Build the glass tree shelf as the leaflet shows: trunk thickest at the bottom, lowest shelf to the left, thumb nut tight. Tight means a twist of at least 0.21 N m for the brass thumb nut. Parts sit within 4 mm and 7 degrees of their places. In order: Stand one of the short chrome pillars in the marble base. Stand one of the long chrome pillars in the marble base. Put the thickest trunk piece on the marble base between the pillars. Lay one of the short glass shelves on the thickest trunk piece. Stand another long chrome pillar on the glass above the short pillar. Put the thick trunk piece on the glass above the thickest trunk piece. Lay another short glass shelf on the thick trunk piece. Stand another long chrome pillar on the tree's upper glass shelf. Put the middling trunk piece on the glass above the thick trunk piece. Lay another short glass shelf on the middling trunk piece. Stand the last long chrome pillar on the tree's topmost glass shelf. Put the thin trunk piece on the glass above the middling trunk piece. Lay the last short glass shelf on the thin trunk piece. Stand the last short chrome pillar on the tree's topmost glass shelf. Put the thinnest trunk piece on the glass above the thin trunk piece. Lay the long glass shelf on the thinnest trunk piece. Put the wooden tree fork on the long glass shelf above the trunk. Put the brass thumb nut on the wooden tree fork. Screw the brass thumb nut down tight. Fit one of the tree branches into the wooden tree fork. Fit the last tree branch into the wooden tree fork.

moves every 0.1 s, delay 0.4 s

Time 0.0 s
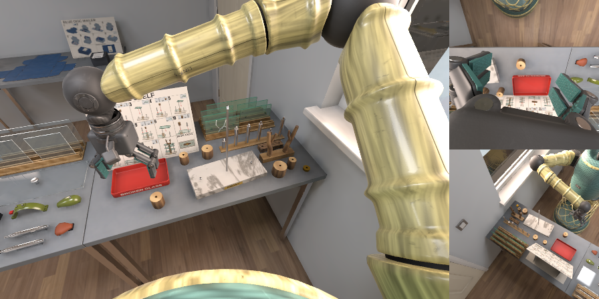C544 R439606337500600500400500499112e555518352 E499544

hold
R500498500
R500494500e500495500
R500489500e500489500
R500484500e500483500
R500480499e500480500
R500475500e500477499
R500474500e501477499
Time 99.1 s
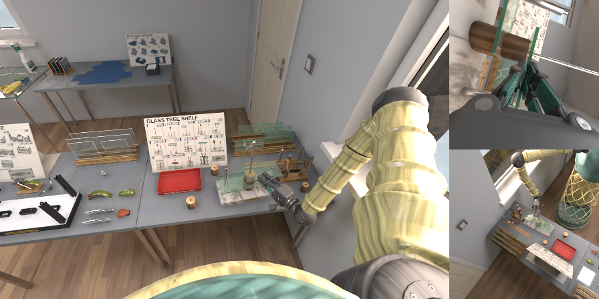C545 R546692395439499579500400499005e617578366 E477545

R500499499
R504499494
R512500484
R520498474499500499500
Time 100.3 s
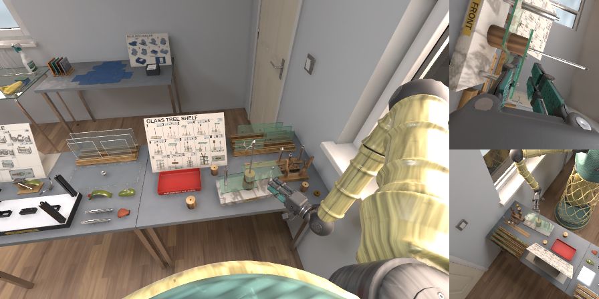C545 R555688382440510579491401506024e621568364 E477545

R497482518489500485500e458440498
R497485522489500485503e450443498
R499487526488499485500e447448496
R502490529488499485500e447454495
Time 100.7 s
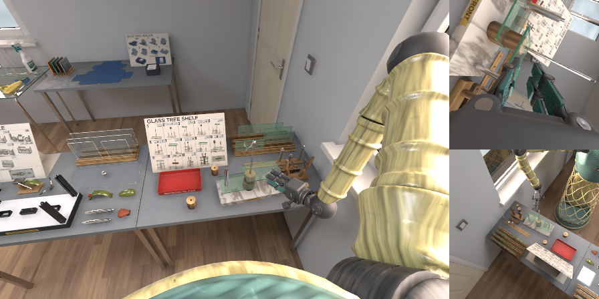C545 R554679387444534575469407519024e609543366 E477545

R504493534488499485500
R506497538488500485504
R507499542488500485500
R508501543487499485503
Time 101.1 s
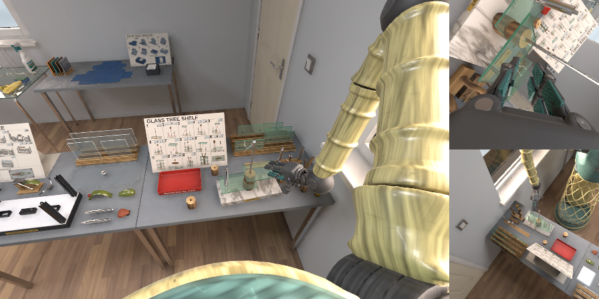C545 R553672395453557567451420533027e591519365 E477545

R509502543487499486500
R511503541487499487500
R514505536488500489500
R516505532489500490500
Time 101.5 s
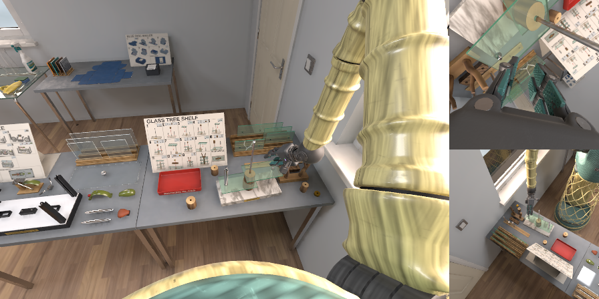C545 R556671411466576555435439545031e573507363 E477545

R518506529488500491500e568532495
R522507527487500492500e562541497
R524509525485500493500e544543502
R526511523485500493500e525541507
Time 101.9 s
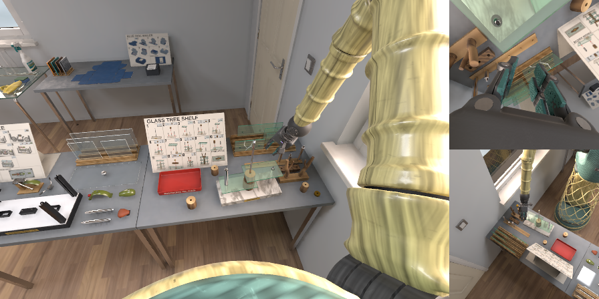C545 R561673428481590539425461554034e580508362 E477545

R524512520486500494500
R521515515488500495500
R515516511492500497500
R508517506496500498500
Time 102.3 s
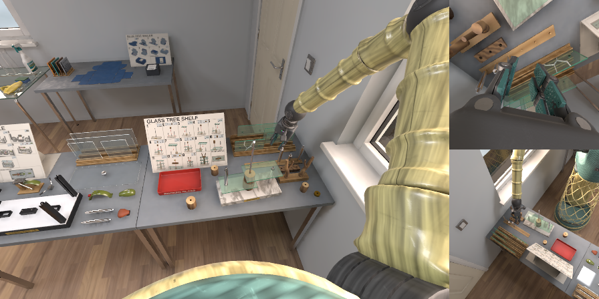C545 R570676440493598520422482559034e605525361 E477545

R503514502
R500509500500500499500
hold
R499500500
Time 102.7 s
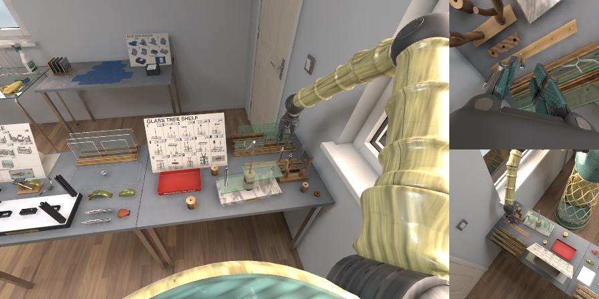C545 R579683447499600502421498561034e607539366 E477545

hold
hold
hold
hold
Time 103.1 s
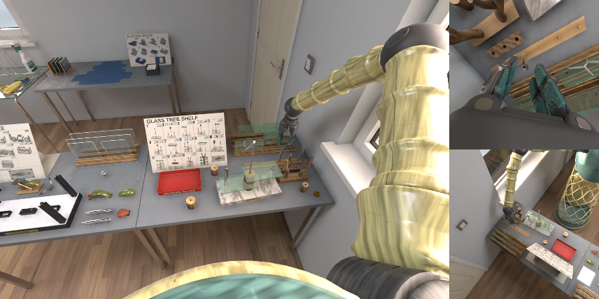C545 R580687448501600500421501561034e605542368 E477545

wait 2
R499511499
R499523499
R500530499e498523507
R500529501e498522506
R500522499
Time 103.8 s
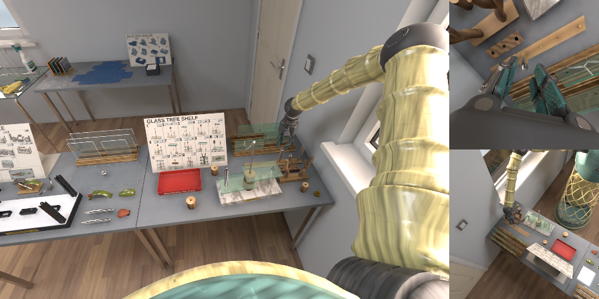C545 R580687448501600500421500561034e605542368 E477545

R499512499
R499504499
hold
hold
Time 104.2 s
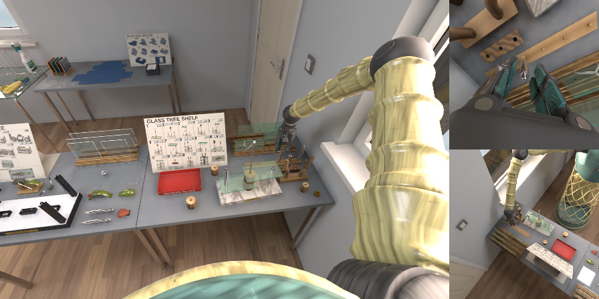C545 R580699448501600500421501561034e603551371 E477545

R500500499500500500466
hold
hold
hold
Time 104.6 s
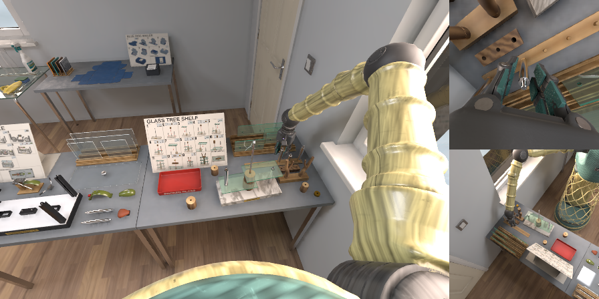C545 R580702448501600500421500561034e602553372 E477545

hold
hold
R499486500
R498472498
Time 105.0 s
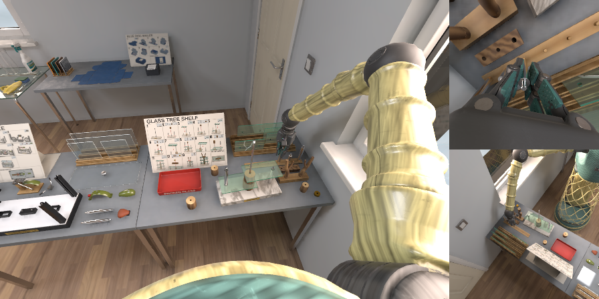C545 R580702448501600500421500561013e602553372 E477545

R496459492501498500500
R492454485501496499500e509461484
R488454477501493498500e508458482
R485458472501492498500
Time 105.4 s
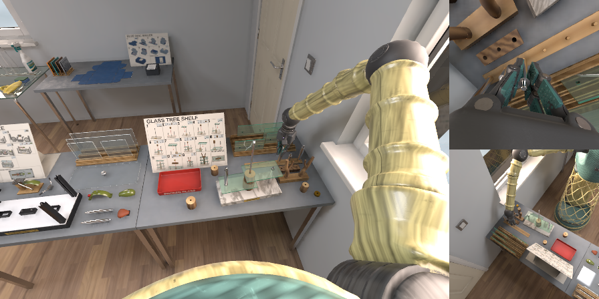C545 R580699448501600500421500561013e603552371 E477545

R483460469500492499500
R483460469500492499500
R483460469499492500500e505464478
R482461468498492500500e508468477
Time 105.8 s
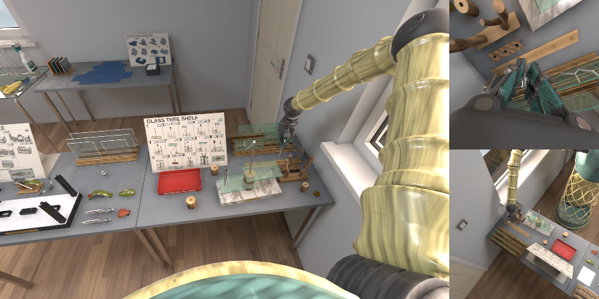C545 R576680441502600503416500555013e606536365 E477545

R482467467498492500500e508473479
R482475466498492500500
R483484468497492501500
R485491471497492501500
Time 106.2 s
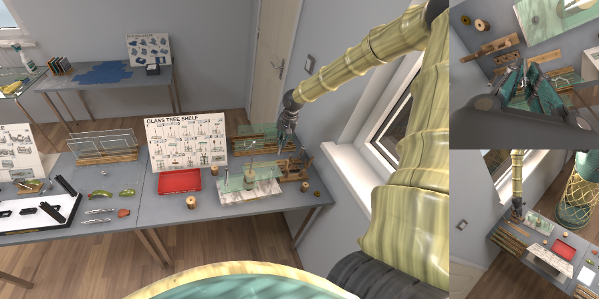C545 R569663428502600504411500545013e607518356 E477545

R489500479498494500500
R493507487499497500500
R496508494
R499505498e503505502
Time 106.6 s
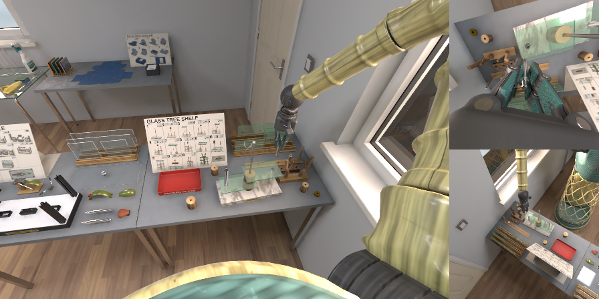C545 R562654415501600502406500534013e609507348 E477545

R500501499e503504500
hold
R499499499
hold
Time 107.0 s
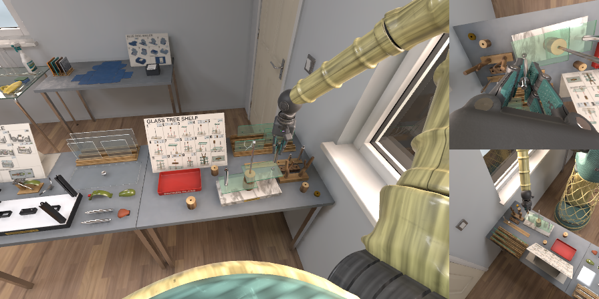C545 R560657410501600501405500530013e608506348 E477545

hold
hold
hold
hold
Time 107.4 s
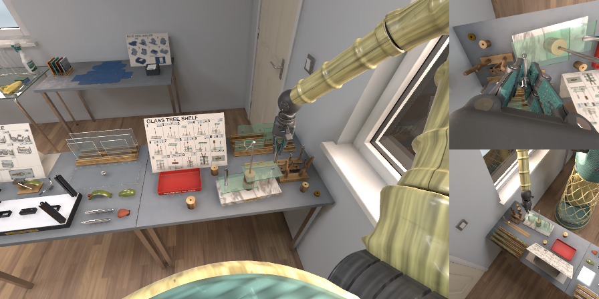C545 R560657410500600501405500530013e608507348 E477545

hold
R499509499
R499519498
R499523498
R499518500
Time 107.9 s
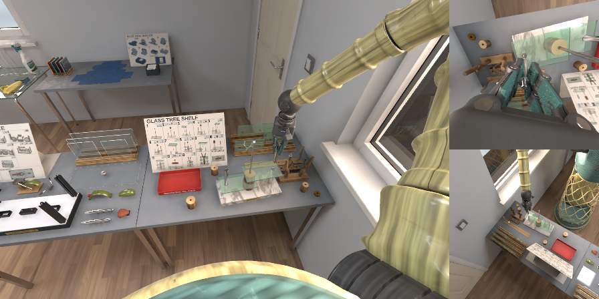C545 R560657410500600501405500530013e608507348 E477545

R500512499e497508507
R500507499e500505504
R500507498e499505504
R500509499e497505505
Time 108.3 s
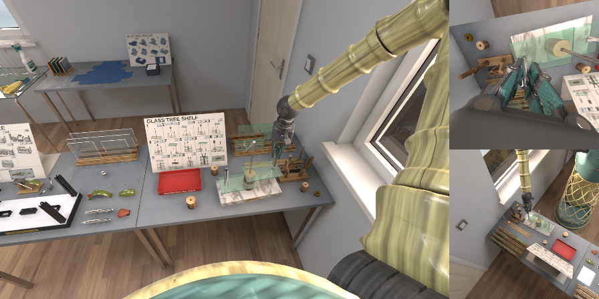C545 R560663409501600500405500530013e606509352 E477545

R500510500e498506504
Re499506504
hold
hold
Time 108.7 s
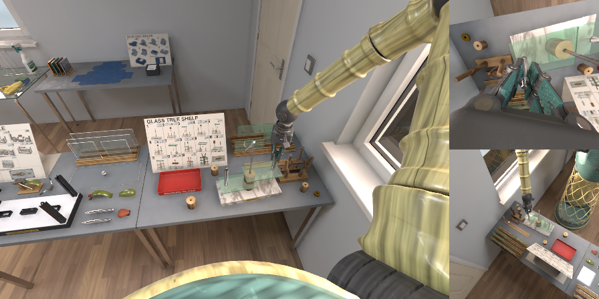C545 R559666410501600501405500530013e605512355 E477545

R501500499
R501489500
R501479502e508491489
R500474500e510490487
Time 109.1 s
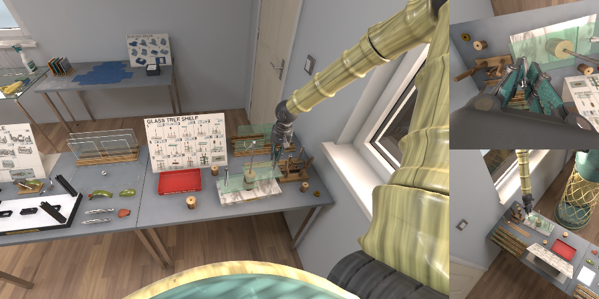C545 R559667410501600501405500530013e605512355 E477545

R499480499e506492491
R499488500e502495495
Re501499498
hold
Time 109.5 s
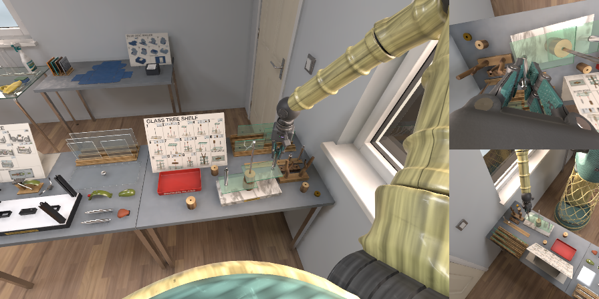C545 R560662409500600501405500530013e606509351 E477545

R500499500
hold
hold
hold
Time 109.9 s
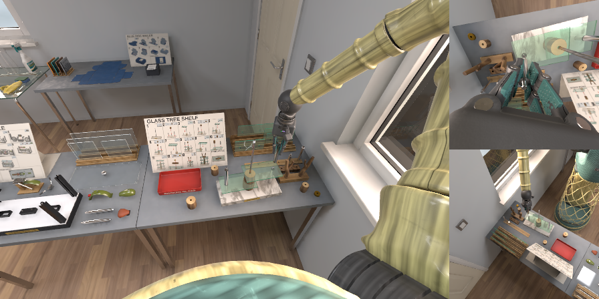C545 R560657410501600501405500530013e608507348 E477545

R499500500
hold
hold
hold
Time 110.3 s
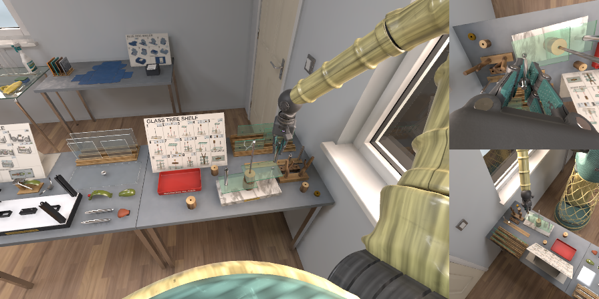C545 R560656410500600501405500530013e608507348 E477545

hold
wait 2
R499510498
R499519497
R499522498
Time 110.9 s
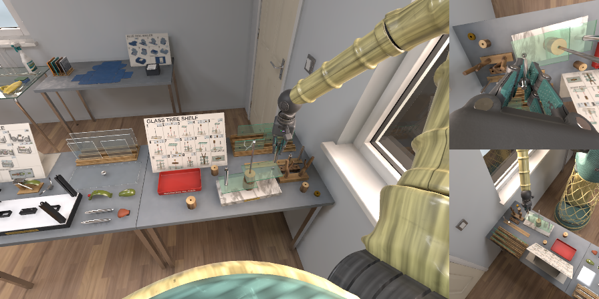C545 R560656410500600501405500530013e608507348 E477545

R499518500e496510510
R499512499
R499507499
R499505499
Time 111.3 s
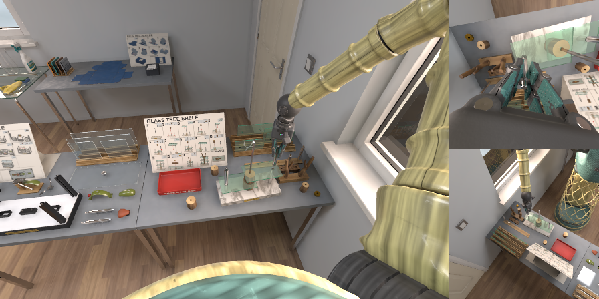C545 R560662409501600500405500530013e606508351 E477545

R499505500
R500503500
hold
hold
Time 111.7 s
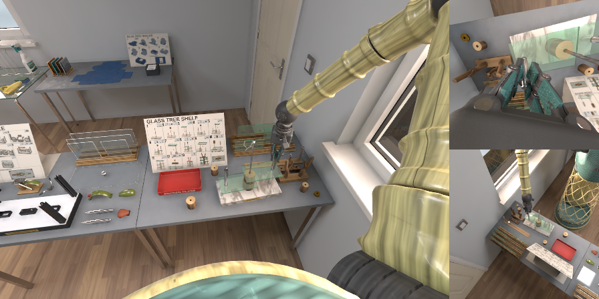C545 R559668409500600500405500530013e604512354 E477545

R500502499500500500522
hold
hold
hold
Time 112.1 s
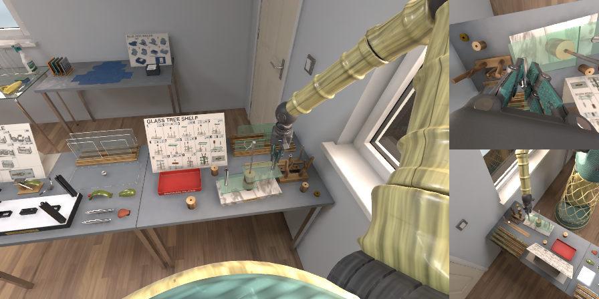C545 R559668409500600501405500530013e604513355 E477545

R499499500
hold
R499491500
R500477499e509489487
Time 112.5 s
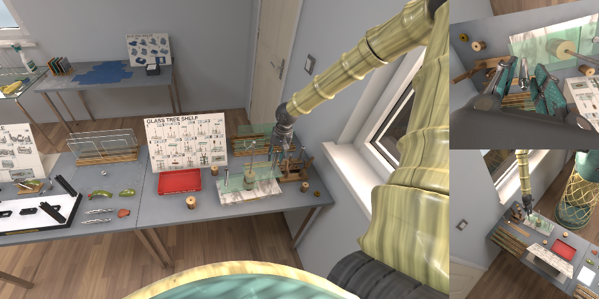C545 R559669409500600500405500530035e604513355 E477545

R499463497501500501500e515481478
R496453492502500502500e519476471
R489456480503501506500
R481471465506503511500
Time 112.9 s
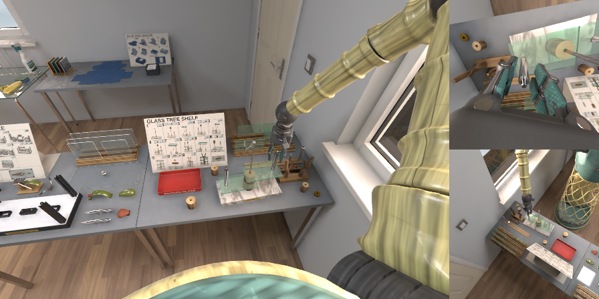C545 R559666409500600501405500530035e604512354 E477545

R475484454508504515500
R471489452509503516500e505476472
R472493461508501513506e492478483
R479497476505499507500e486485495
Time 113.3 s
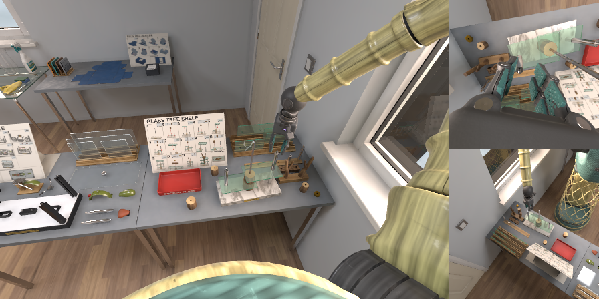C545 R556649404494600505405492531035e612503342 E477545

R485501488503498504500e481489502
R488503491503497503500e472487506
R488503490503497502500e453480508
R487501490503498502500e434475510
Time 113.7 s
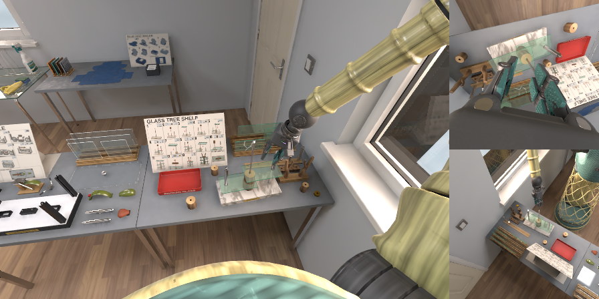C545 R545645387475595518410470531039e612491332 E477545

R485500489503498502500e429479509
R485501491504497502509e430485509
R480505491505494502500e426493511
R475509492506492501500e430501514
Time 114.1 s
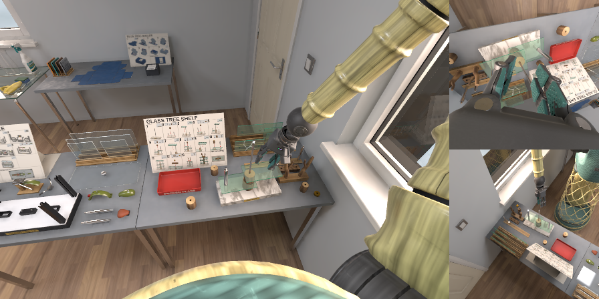C545 R539646382470593521410465526041e597484333 E477545

R470511492507491500518e442507514
R464513491508489500500e448512515
R459516490510487499520e435518515
R457520490512485499500e420523514
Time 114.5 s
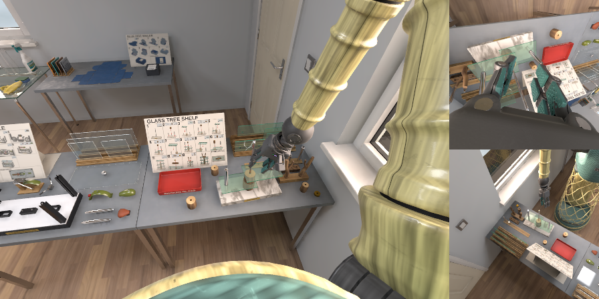C545 R532647378466591525409461518041e566477338 E477545

R457522491512484499504e416530510
R459524492512484498500e421534507
R462526493512485498500e428538505
R467528494512485498500e434542504
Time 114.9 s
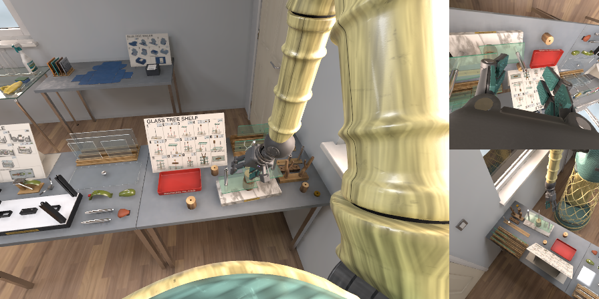C545 R516653375462587531408461497067e539482344 E477545

R469529496512485498500
R471531497512485498500e457544507
R473533498513485497500e478542515
R476534498513485497500e492540521
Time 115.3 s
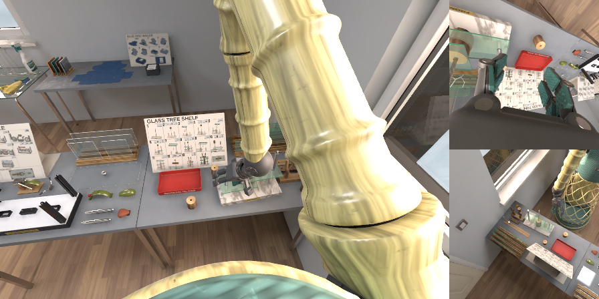C545 R499664372457583536411467469072e506496348 E477545

R478535499512486497500e498540523
R477534499512486497500e493541517
R477533499512486497500e493540515
R479530500510488498500e495537513
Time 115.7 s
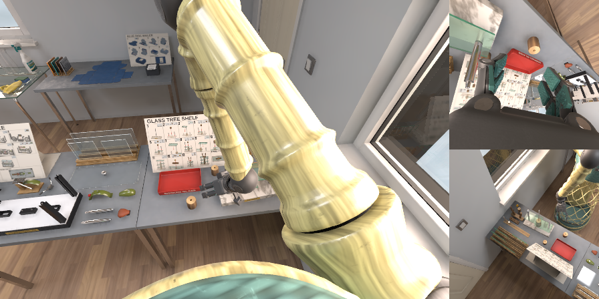C545 R487678370452578540420479444072e488514351 E477545

R483528502508490498500e504533515
R487525502506493499500e505528513
R491521503503496499500e501522508
R494514503
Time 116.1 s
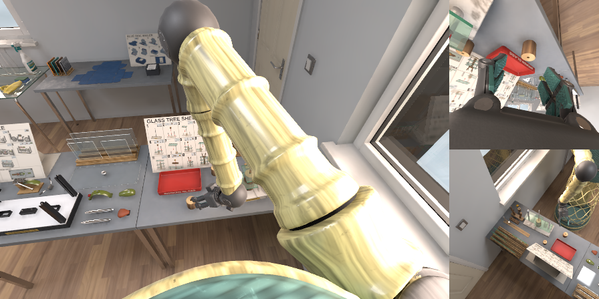C545 R477693370446573543433493426072e485531358 E477545

R496507502
R499503500
R500501500
hold
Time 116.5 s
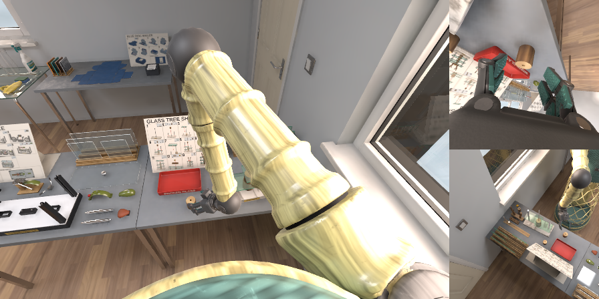C545 R471703371444571543440500420072e485543363 E477545

hold
hold
hold
hold
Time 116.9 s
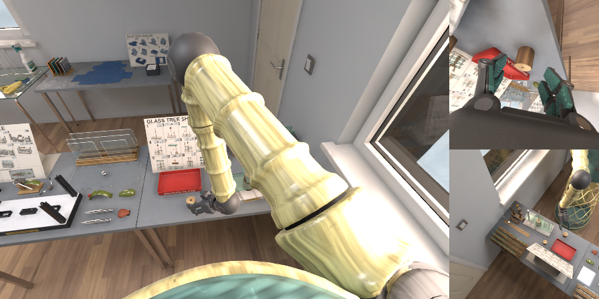C545 R471705371444571543440500420072e484545364 E477545

hold
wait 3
R501500500
hold
hold
